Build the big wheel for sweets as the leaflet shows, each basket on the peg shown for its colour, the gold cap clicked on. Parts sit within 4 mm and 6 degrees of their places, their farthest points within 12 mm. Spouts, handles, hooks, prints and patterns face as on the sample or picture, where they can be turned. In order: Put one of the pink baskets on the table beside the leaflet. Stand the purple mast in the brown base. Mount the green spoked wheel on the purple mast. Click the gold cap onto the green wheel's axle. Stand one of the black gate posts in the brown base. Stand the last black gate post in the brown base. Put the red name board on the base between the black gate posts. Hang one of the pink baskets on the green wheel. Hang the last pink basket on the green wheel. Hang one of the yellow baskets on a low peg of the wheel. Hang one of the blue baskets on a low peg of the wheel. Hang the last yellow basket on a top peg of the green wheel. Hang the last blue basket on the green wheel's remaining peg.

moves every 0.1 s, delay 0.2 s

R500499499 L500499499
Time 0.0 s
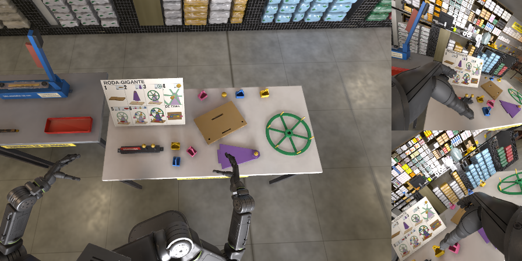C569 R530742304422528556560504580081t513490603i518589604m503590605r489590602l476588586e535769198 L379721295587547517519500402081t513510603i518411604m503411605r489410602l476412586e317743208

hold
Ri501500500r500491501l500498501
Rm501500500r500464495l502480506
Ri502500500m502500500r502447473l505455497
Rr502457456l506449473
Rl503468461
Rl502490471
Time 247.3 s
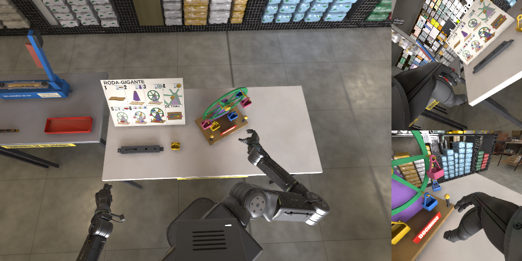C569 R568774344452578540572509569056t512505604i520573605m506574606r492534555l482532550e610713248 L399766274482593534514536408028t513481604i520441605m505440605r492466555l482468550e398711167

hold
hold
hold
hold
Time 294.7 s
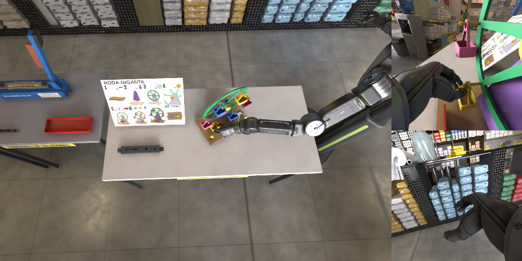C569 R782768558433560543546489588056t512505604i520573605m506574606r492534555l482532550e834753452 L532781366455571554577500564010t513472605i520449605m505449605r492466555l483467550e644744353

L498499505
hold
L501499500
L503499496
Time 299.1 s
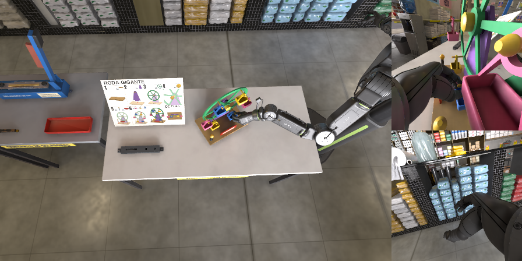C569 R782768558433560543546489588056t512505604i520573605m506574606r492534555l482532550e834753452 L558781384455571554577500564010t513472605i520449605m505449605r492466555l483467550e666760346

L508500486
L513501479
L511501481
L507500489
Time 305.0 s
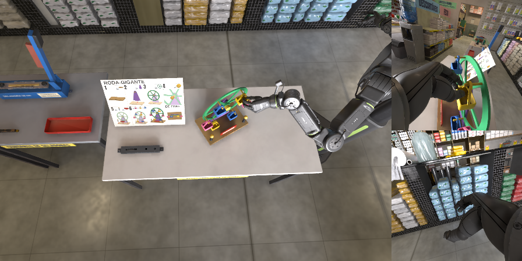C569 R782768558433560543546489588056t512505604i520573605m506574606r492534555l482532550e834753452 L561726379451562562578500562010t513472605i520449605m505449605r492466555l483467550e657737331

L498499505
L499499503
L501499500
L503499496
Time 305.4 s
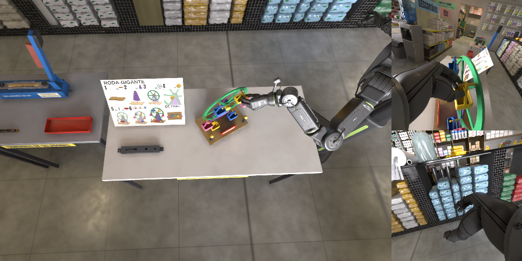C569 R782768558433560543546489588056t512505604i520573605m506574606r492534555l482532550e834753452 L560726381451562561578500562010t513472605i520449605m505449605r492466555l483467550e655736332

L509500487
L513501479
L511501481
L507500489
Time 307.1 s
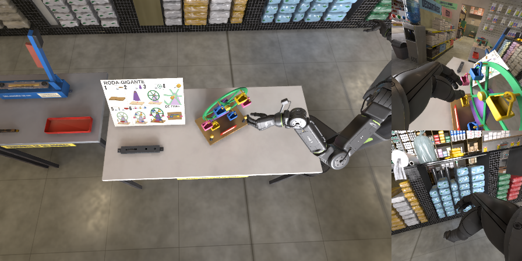C569 R784767535433560544547488588056t512505604i520573605m506574606r492534555l482532550e835753429 L565727353451561562579500562010t513472605i520449605m505449605r492466555l483467550e660740310

hold
hold
hold
hold
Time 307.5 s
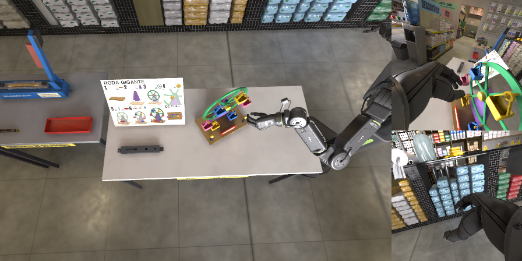C569 R784768537433561543547489588056t512505604i520573605m506574606r492534555l482532550e835753430 L565726356451562562579501561010t513472605i520449605m505449605r492466555l483467550e660740310

hold
hold
hold
hold
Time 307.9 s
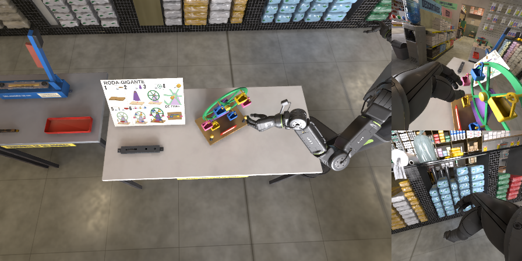C569 R784768536433560543547489588056t512505604i520573605m506574606r492534555l482532550e835753429 L565726355451562562579500561010t513472605i520449605m505449605r492466555l483467550e660740310

L499500499
L490505499
L479511499498501501500
L467518498497501502500
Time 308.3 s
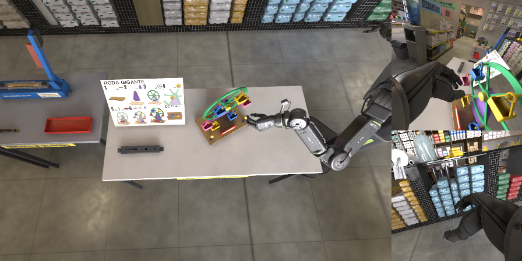C569 R784768536433560543547489588056t512505604i520573605m506574606r492534555l482532550e835753429 L564727355451562562579500561010t513472605i520449605m505449605r492466555l483467550e660740310

L458524497496501503500
L453528496495500503500
L451529496494500504500
L451529495493499505500
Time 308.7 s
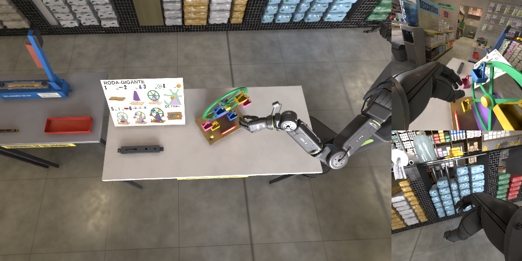C569 R784768536433560543547489588056t512505604i520573605m506574606r492534555l482532550e835753429 L553733355451563561580504560010t513472605i520449605m505449605r492466555l483467550e655736312

L452530495493498506500
L453530496492496507500
L455531498491496508500
L461527500491496507500
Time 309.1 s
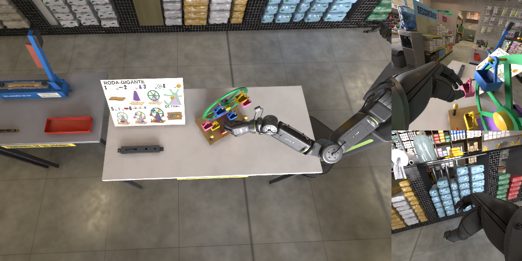C569 R784768536433560543547489588056t512505604i520573605m506574606r492534555l482532550e835753429 L536744353447565555579512560010t513472605i520449605m505449605r492466555l483467550e647734320

L470521502492496506500
L482512502
hold
hold
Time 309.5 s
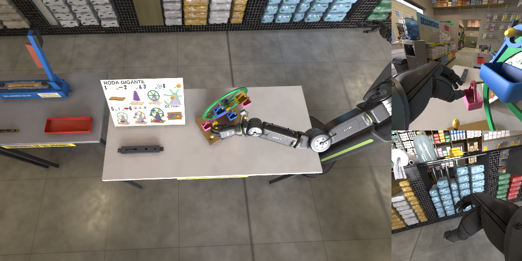C569 R784768536433560543547489588056t512505604i520573605m506574606r492534555l482532550e835753429 L523753352441565547575524562010t513472605i520449605m505449605r492466555l483467550e640735334

hold
hold
hold
hold
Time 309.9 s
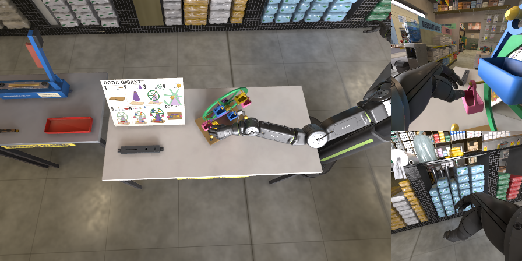C569 R784768536433560543547489588056t512505604i520573605m506574606r492534555l482532550e835753429 L521754352439565545574525562010t513472605i520449605m505449605r492466555l483467550e639735335

hold
hold
L502498500
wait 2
L501499500
hold
L500499501
L497499507
L494499513499500500500
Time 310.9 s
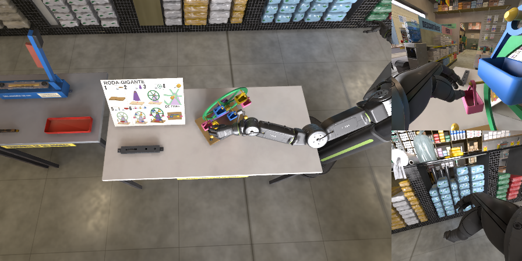C569 R784768536433560543547489588056t512505604i520573605m506574606r492534555l482532550e835753429 L521754352439565545574525562010t513472605i520449605m505449605r492466555l483467550e639735335

L493499514
L494499512
L496498508
L498498507
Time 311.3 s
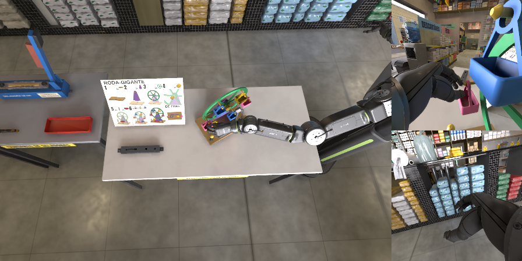C569 R784768536433560543547489588056t512505604i520573605m506574606r492534555l482532550e835753429 L519754356439566545574526562010t513472605i520449605m505449605r492466555l483467550e637734340

L499498504
hold
L501499500
L503499496
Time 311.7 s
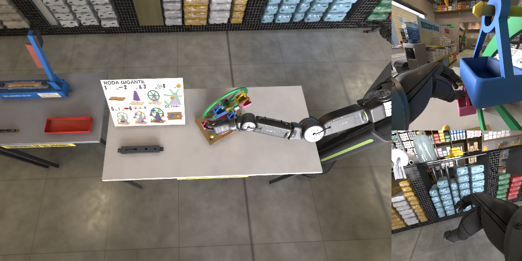C569 R784768536433560543547489588056t512505604i520573605m506574606r492534555l482532550e835753429 L518754358439566545574526562010t513472605i520449605m505449605r492466555l483467550e636734342

L508500486
L513500479
L512500481
hold
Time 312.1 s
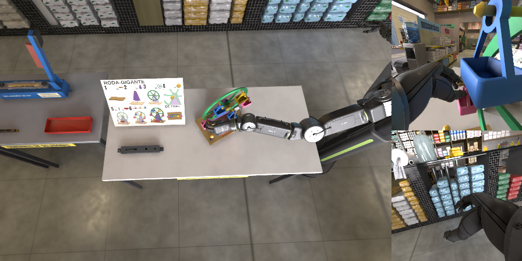C569 R784768536433560543547489588056t512505604i520573605m506574606r492534555l482532550e835753429 L519754356439566545574526562010t513472605i520449605m505449605r492466555l483467550e638735338

hold
hold
hold
hold
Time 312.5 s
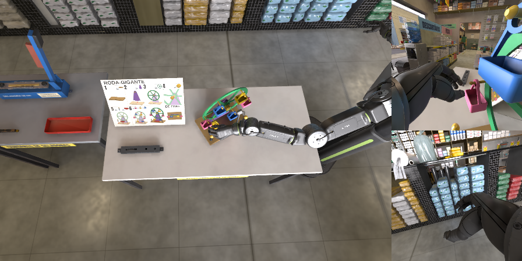C569 R784768536433560543547489588056t512505604i520573605m506574606r492534555l482532550e835753429 L521754352439566545574526562010t513472605i520449605m505449605r492466555l483467550e640735335

L506495491t500505499i500495500m500495500
L510491483t500511499i500489500m500489500
L515487475t500516499i500485500m500485500
L517485472t500516500i500485500m500485500e514490464
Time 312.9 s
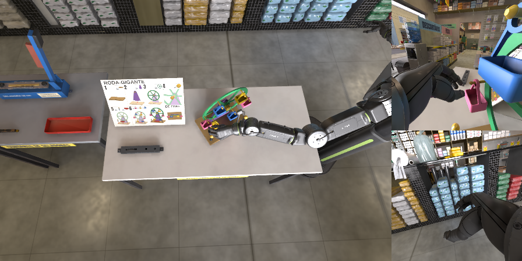C569 R784768536433560543547489588056t512505604i520573605m506574606r492534555l482532550e835753429 L522754351439566545574526562015t513474605i520447605m505447605r492466555l483467550e641735332

L517486474
L514488478
L510491486
hold
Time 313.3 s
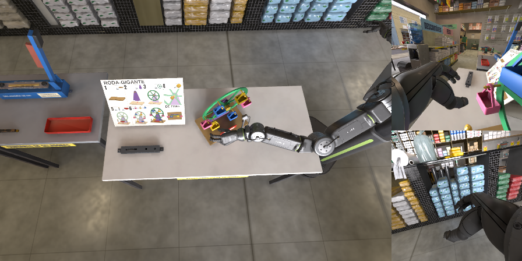C569 R784768536433560543547489588056t512505604i520573605m506574606r492534555l482532550e836753429 L527749342439566545574526562048t513491604i520431605m505430605r492466555l483467550e645732321

hold
hold
hold
hold
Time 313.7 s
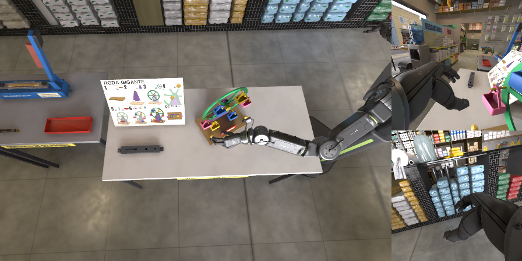C569 R784768536433560543547489588056t512505604i520573605m506574606r492534555l482532550e836753430 L529748339439566545574526562050t513492604i520430605m505430605r492466555l483467550e647731319

hold
hold
hold
hold
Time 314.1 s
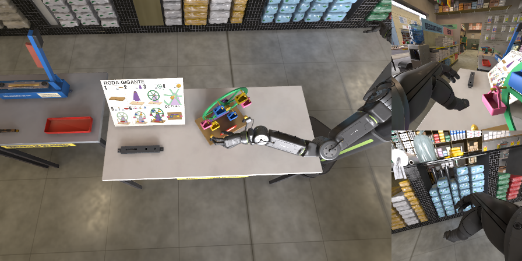C569 R784768536433560543547489588056t512505604i520573605m506574606r492534555l482532550e835753430 L529748339439566545574526562050t513492604i520430605m505430605r492466555l483467550e647731319

hold
hold
hold
hold
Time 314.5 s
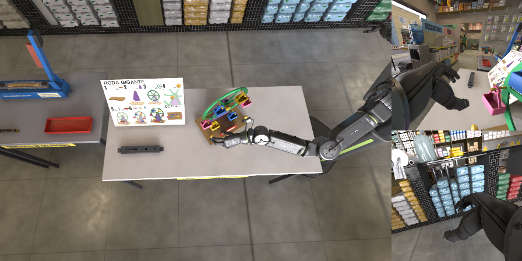C569 R784768536433560543547489588056t512505604i520573605m506574606r492534555l482532550e835753430 L529748339439566545574526562050t513492604i520430605m505430605r492466555l483467550e647731319

done
